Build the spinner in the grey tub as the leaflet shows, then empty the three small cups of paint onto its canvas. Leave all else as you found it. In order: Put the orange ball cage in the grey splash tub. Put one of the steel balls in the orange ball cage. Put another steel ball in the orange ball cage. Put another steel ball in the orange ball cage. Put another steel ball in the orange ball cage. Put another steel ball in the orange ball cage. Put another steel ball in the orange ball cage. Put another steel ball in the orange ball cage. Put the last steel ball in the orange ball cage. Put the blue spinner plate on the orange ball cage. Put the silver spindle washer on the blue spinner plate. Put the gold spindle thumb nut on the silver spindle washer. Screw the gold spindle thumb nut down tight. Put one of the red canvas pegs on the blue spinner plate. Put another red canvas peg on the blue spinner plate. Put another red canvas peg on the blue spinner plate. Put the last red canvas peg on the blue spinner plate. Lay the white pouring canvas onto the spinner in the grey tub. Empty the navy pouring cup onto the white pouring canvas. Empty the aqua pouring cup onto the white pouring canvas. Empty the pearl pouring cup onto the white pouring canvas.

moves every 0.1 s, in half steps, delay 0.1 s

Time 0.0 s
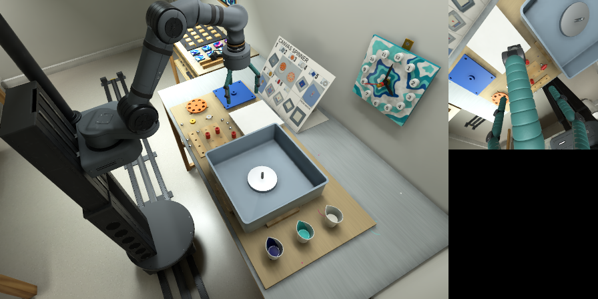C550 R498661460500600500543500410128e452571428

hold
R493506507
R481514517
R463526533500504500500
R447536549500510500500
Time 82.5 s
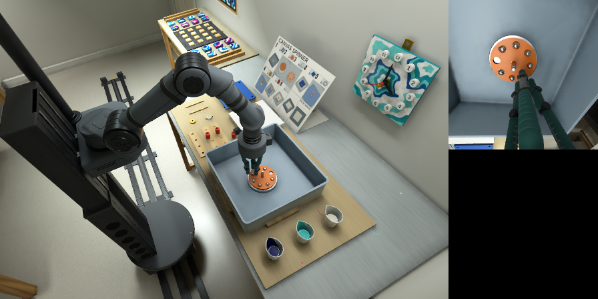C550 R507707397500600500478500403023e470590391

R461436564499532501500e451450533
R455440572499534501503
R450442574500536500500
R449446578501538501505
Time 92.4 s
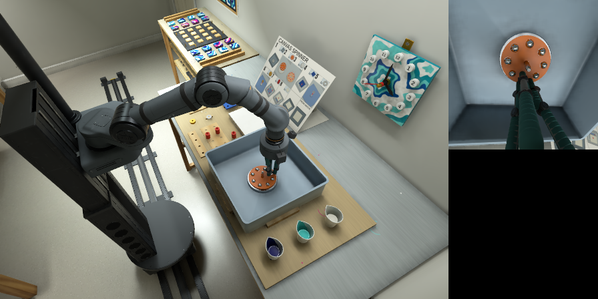C550 R527712397500600500403500524015e480602394

R500500500500500500508
hold
hold
hold
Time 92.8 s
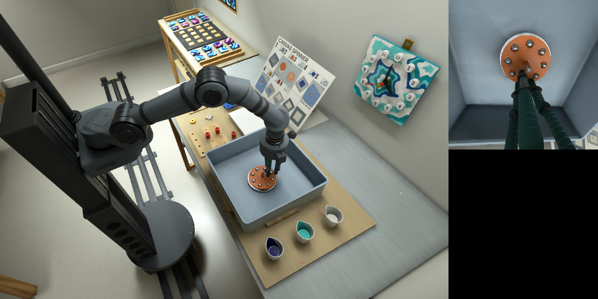C550 R527712397500600500403500524023e480602394

hold
R500484500
R500466500
R500448500
R500440500
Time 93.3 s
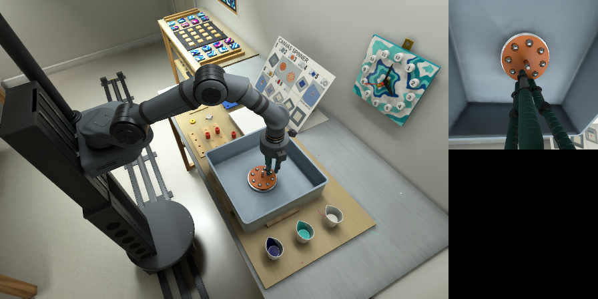C550 R527708397500600500403500524023e479600394

R500446500
R500464500500500500500
R500482500
hold
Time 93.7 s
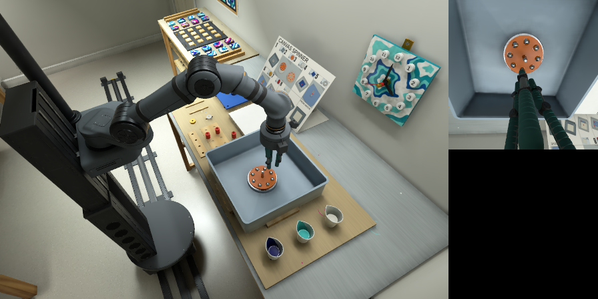C550 R527698397500600500403500524023e476593394

hold
hold
B500504500
B500515500
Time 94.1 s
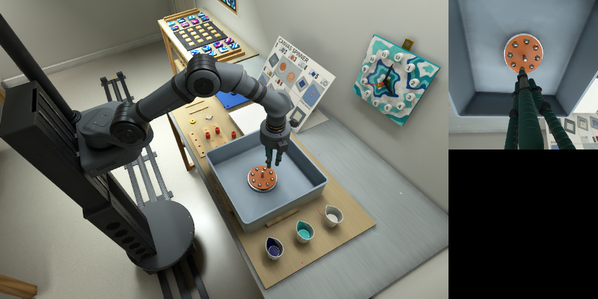C550 R527697397500600500403500524023e476593394

B500526500
B500527500
B500517500
hold
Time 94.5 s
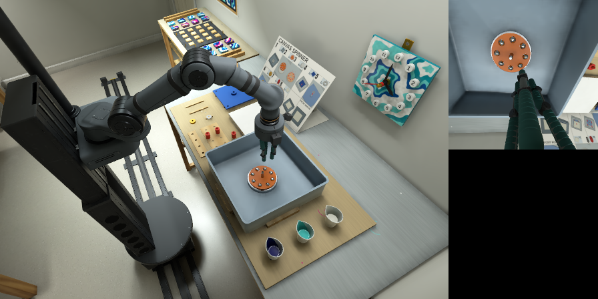C550 R522696407500600500403500524023e473593402

hold
hold
hold
hold
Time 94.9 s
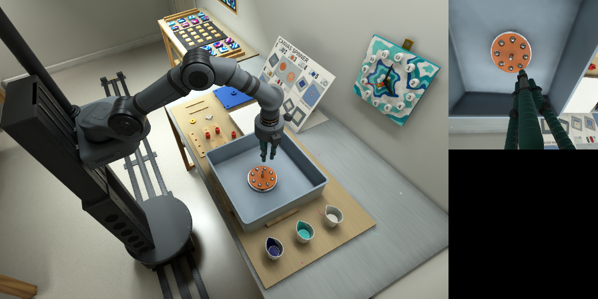C550 R523697405500600500403500524023e472593403

hold
hold
R500482500
R497462508
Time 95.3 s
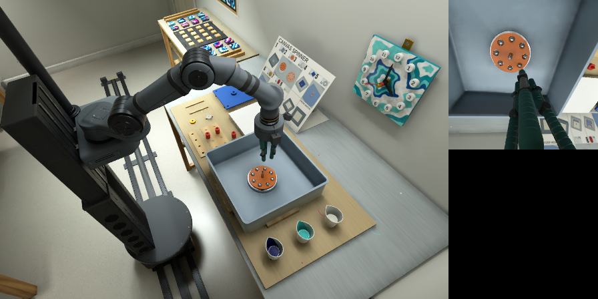C550 R522697405500600500403500524023e472593403

R493454531500496500500
R487456557500490500500
R481470584500486500500
R474484600499482501505
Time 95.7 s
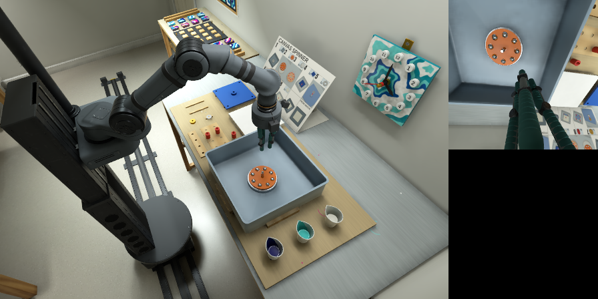C550 R520687414501600500402500520023e469588407

R472496607499480501500
R474504606500480500511
R474510606501480501500
R474510606501480501507
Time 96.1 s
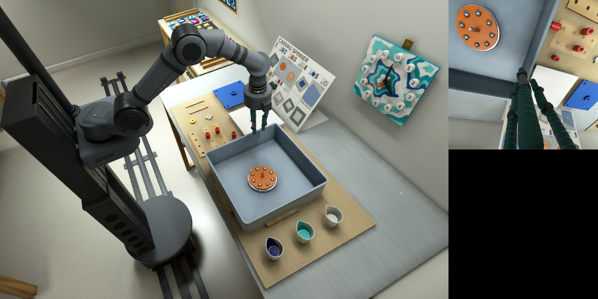C550 R515687437500600500400500505034e466584420

R474514606500480500500
R474516606500480500509
R474516606500480500500e491522562
R474516606501480499507e491524562
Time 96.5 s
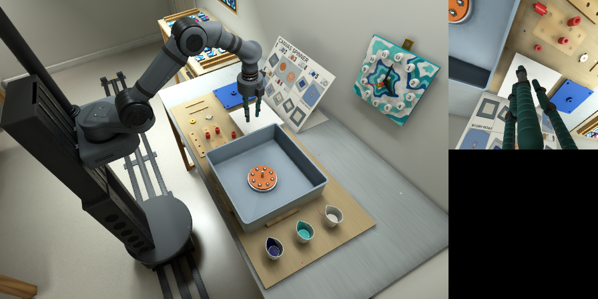C550 R509690460500600499401500490046e464586435

R473516602501480499500e490522565
R475516605503480500500e492520569
R474516606500480500500e490526573
R475516605500480500500
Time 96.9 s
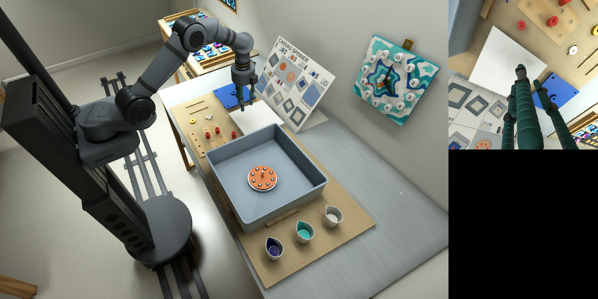C550 R503693482500600500403500475050e462591449

R474516606501480499500
R474516603501482499500
R473516605501480499500
R475516605501480499500
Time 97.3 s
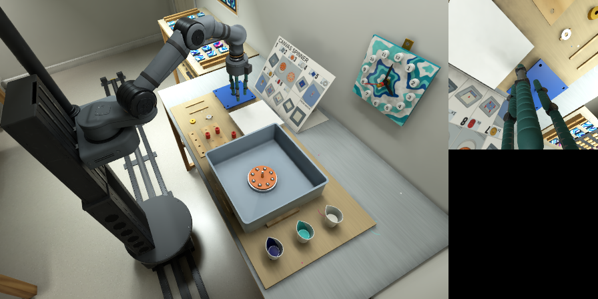C550 R497697505500600500408500461050e459598466

R477516601500482500500
R478514592500484500500
R483512571501488499500
R489508547
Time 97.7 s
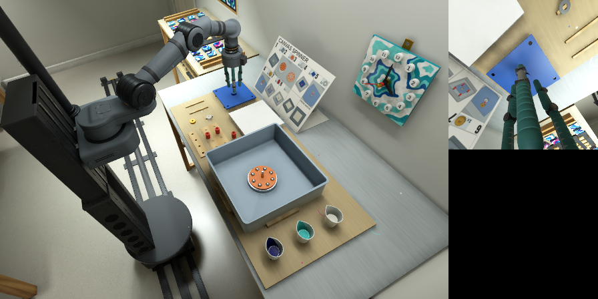C550 R492700526500600499414499449050e455609482

R497502521
R501500507
hold
hold
hold
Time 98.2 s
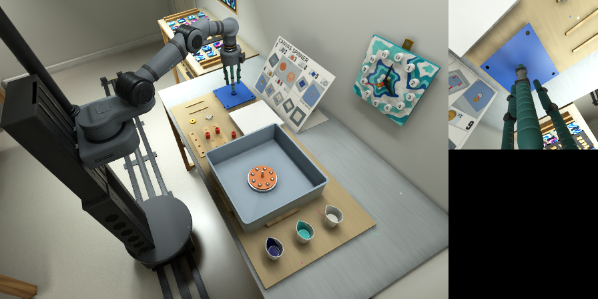C550 R491701530500600500414500448050e454614487

R500518500
R501536501
R503546503
R503548503
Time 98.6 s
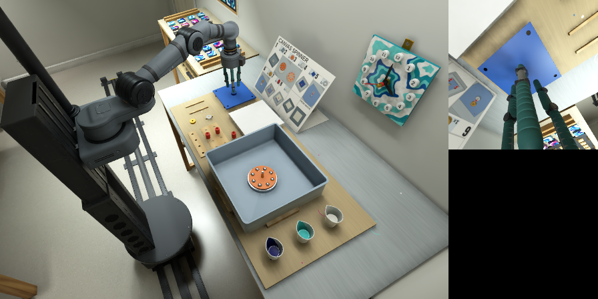C550 R491706531500600500414500448050e454616487

R501542501
R499530501
R499516501
hold
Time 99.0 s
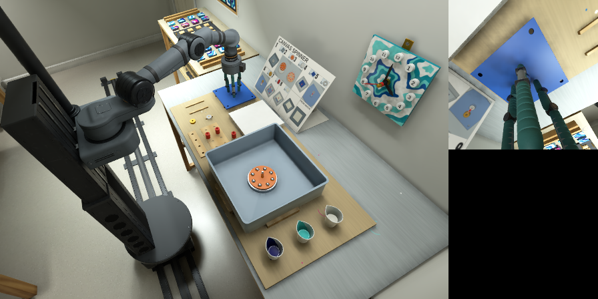C550 R491714531500600500414500448050e454622488

hold
hold
R500500500500500500470
hold
hold
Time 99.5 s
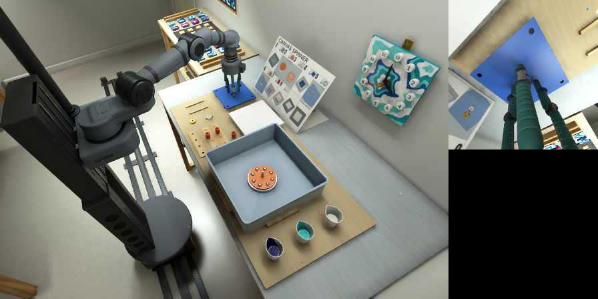C550 R491714531500600500414500448047e454622488

hold
hold
hold
hold
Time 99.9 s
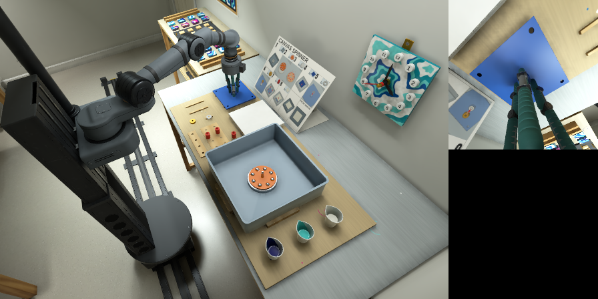C550 R491714531500600500414500448030e454622488

hold
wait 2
R501480499
R502458496
R505432479500504500500
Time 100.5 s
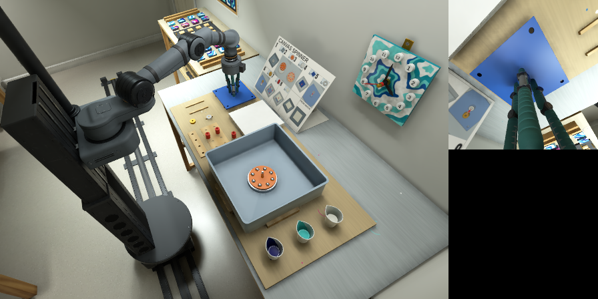C550 R491713531500600500414500448030e454621488

R507420456500508500500
R513422430500512500500e511424437
R515436412500516503500e513430424
R519452398500518503500
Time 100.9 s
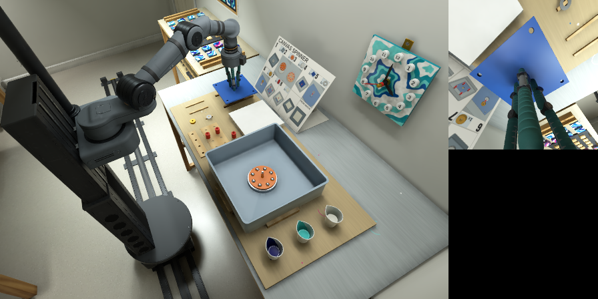C550 R493698523501600500412501453030e455607480

R519462395499518501500
R518468393499516501500
R519472395499516501500
R521478391499518501500
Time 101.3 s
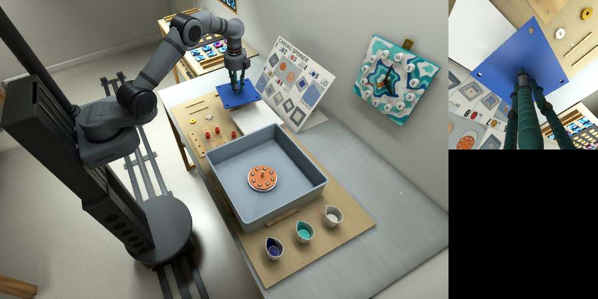C550 R497689500501600500407501464030e457593463

R519480392500518500500
R519482392500516500500
R519482392499516501500
R521484391499518501500
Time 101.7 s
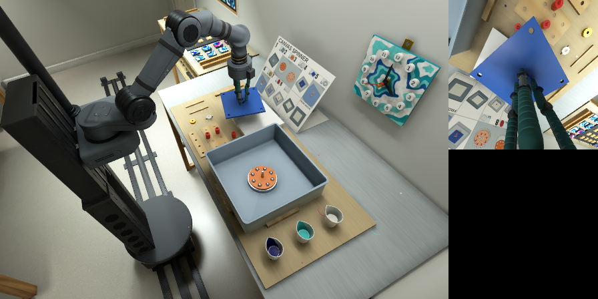C550 R501685477501600501403501477030e458585446

R522484392499518501500
R519484392500516500500
R519482392500516500500
R519482392500516500500
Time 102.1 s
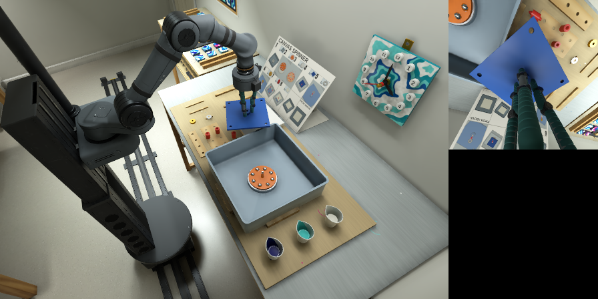C550 R506682454500600500401500489030e459580431

R519484392499518501500
R520488394499518501500e504502432
R521492391500516500500e506506431
R519498389500516500500
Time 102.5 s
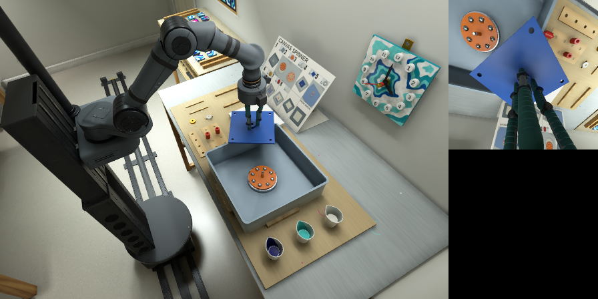C550 R510679430500600500400500502030e460579416

R519504392499516499500
R519518395499516499500
R519530401499516499500
R516550416500516500500
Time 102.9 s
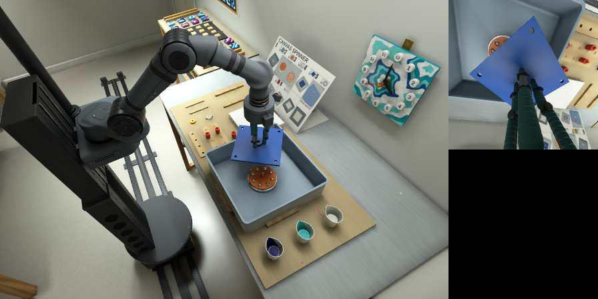C550 R515681407500600500401500514030e462581403

R512564436500514500500
R506560465499508499500
R502542487
R499520499
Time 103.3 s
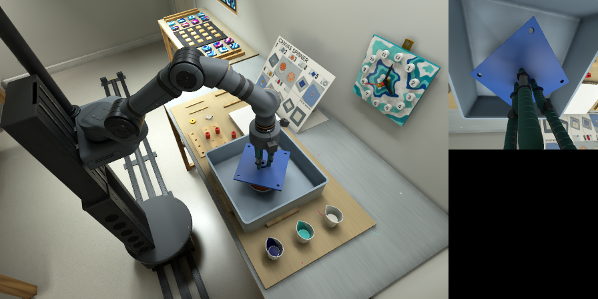C550 R517693393500600501403500524030e467588394

hold
hold
hold
hold
R501510501
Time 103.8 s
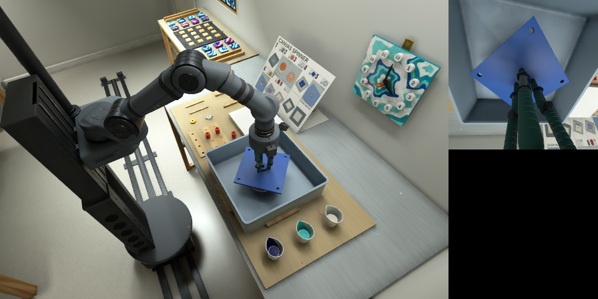C550 R517696392500600500403500524030e468589394

R501522501
R501524501500502500500
R500520503
R499518501500500500500
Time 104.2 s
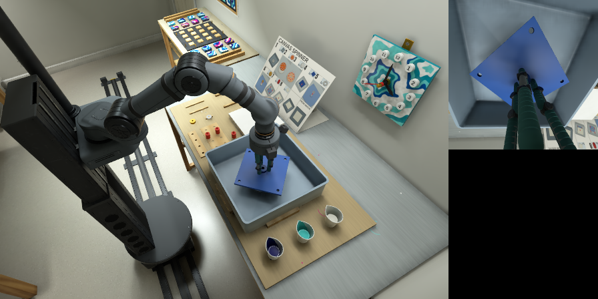C550 R518700392500600500403500524030e470592394

R500518500
R500522500
R500524500
R500522500
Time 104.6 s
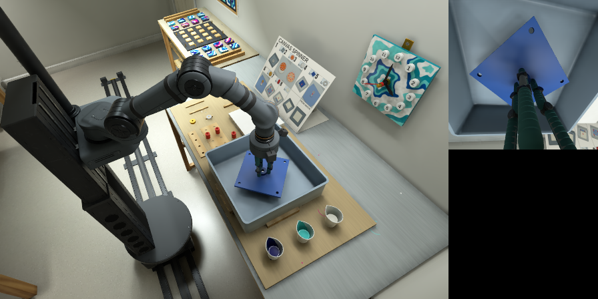C550 R518704393500600500403500524030e471594394

R499518501
R500508500
hold
hold
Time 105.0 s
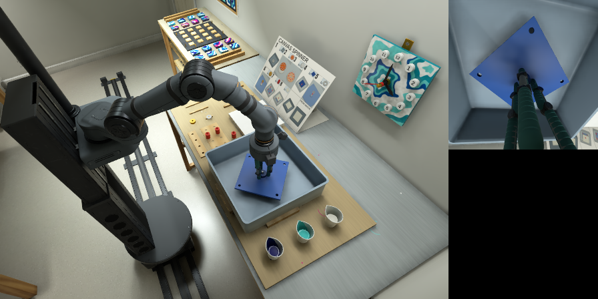C550 R518708393500600500403500524030e472596394

R500504500500500500514
hold
hold
hold
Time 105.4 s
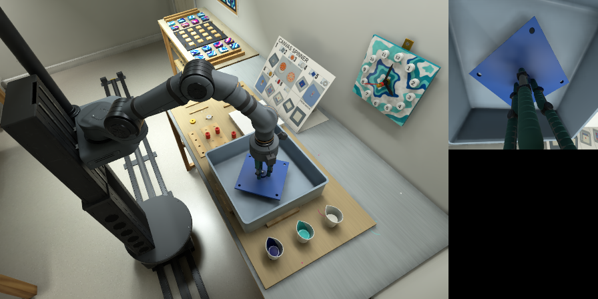C550 R518708393500600500403500524033e472597394

hold
hold
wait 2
R499486501
R499464501
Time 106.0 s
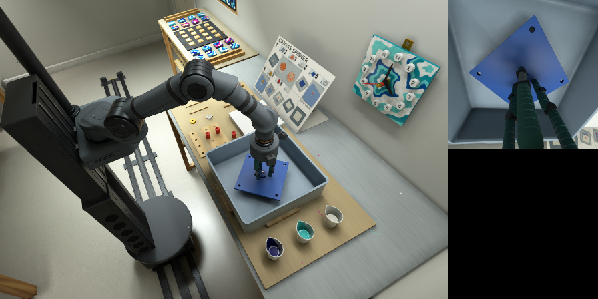C550 R518708393500600500403500524043e472597394

R495434507500492500500
R488418516500484500500
R475422541500476500500
R464436564499472501497e458450532
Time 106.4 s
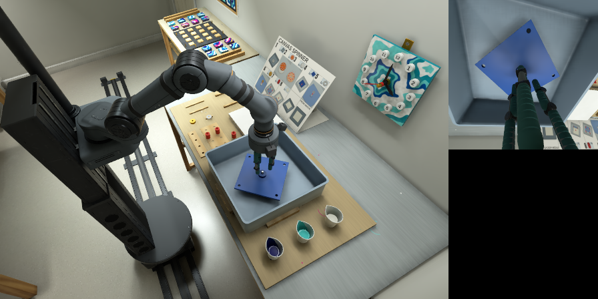C550 R517696394501600500402501519044e468588396

R453458582500470503500
R447478588500470503497
R445494592501468501500
R445502594501468501500
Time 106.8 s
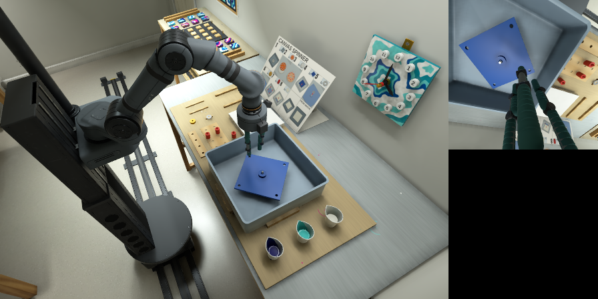C550 R507686410501600500400501497040e459578404

R445508594500470503500
R443512593500470503500
R445516592501470501497
R445520592500470500500
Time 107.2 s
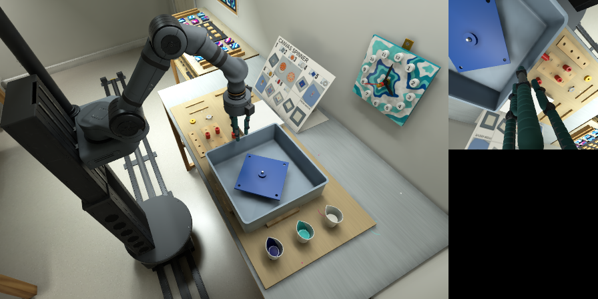C550 R495687430500600500404500474040e454574415

R445520592500470500500
R445520592501470501500
R446520590501468501500e483512556
R446520590501468501500
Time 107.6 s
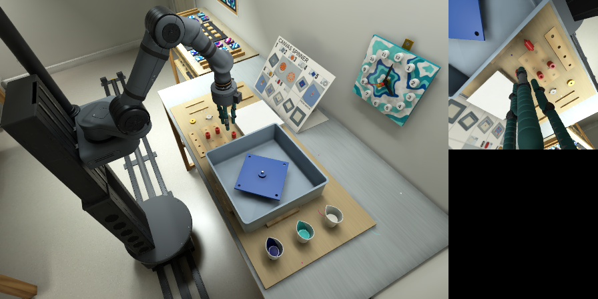C550 R483691450500600499412500452037e450574429

R445522589501470501500
R445524592501470501500
R445528592500470500500
R448530589501470499500
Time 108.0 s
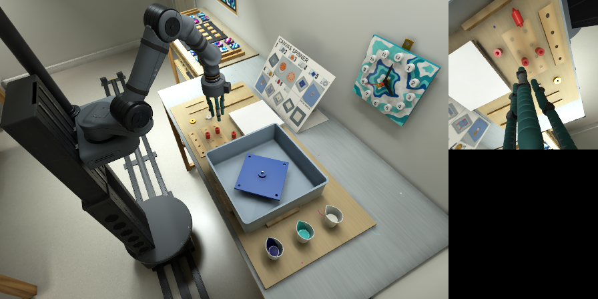C550 R471696469500600499426499433037e446577443

R451534584503470500500
R457536573501474501500
R469536552501484501500
R483530529
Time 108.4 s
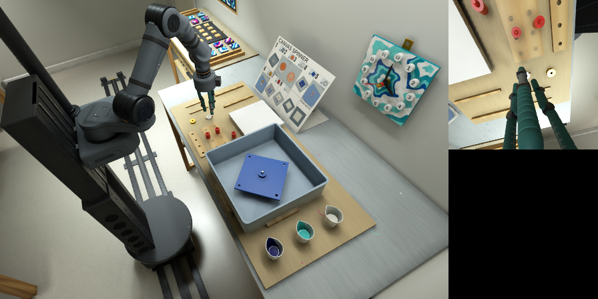C550 R461704487500600499442499419037e442583458

R494516511
R499506501
hold
hold
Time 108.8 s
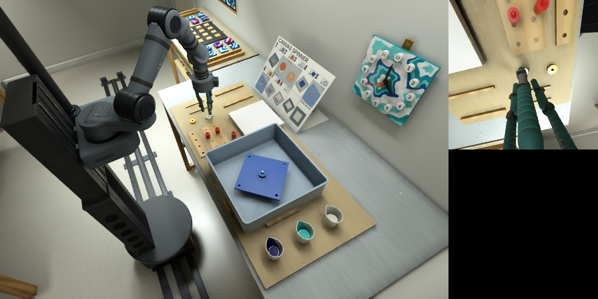C550 R458708491500600500444500417037e441586462

hold
R499512499
R499526499
R499536499
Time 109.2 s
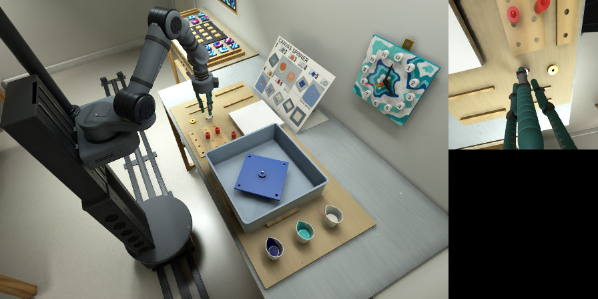C550 R458710491500600500444500417037e442587463

R499536499
R499530499
R500522500
R500512500
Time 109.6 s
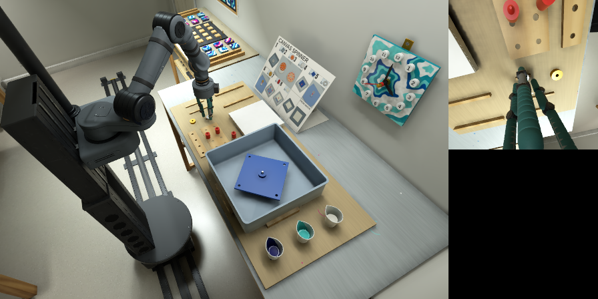C550 R458717491499600500444499417037e443592465

hold
hold
R500500500
R500500500500500500483
hold
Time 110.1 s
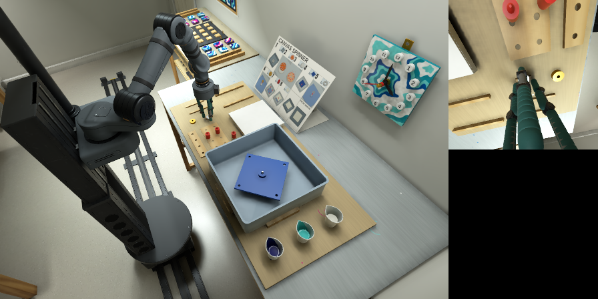C550 R458718491500600500444500417037e444593466

R500500500
hold
hold
hold
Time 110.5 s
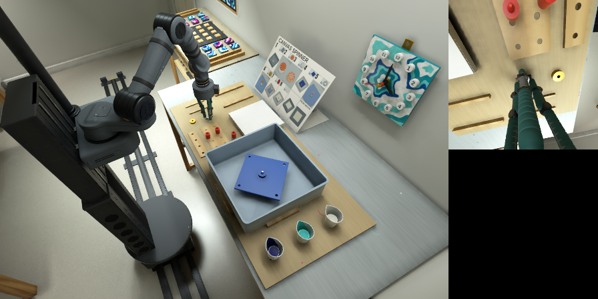C550 R458718491500600500444500417026e443593466

R500500500500500500494
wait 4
R501482499
R503462495
R514444474
R527436455
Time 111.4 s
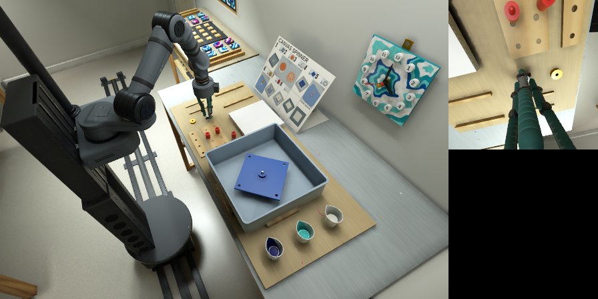C550 R458714491500600500444500417026e443590464

R539438436500500500500
R547448423
R549456416
R552462414
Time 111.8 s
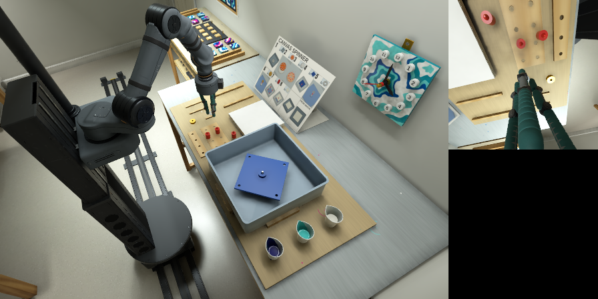C550 R466701478500600501444501417026e444580450

R552468414
R553470412
R553472412
R553472412
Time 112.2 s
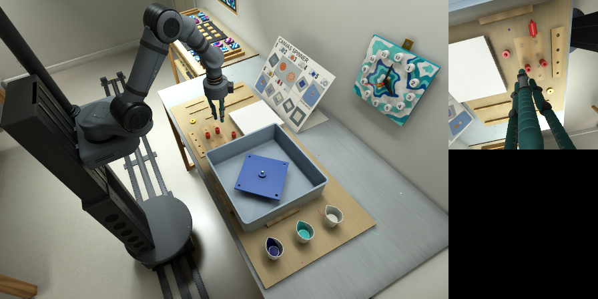C550 R477693459500600501444500417026e448575435

R553474412e511498434
R555474411
R554476410
R552476411
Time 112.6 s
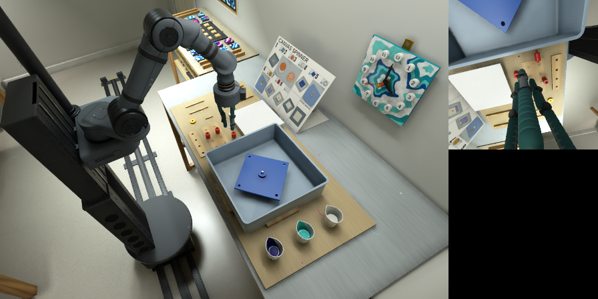C550 R488687440500600501444500417026e450574420

R553478412
R555480411
R554484410
R555488408
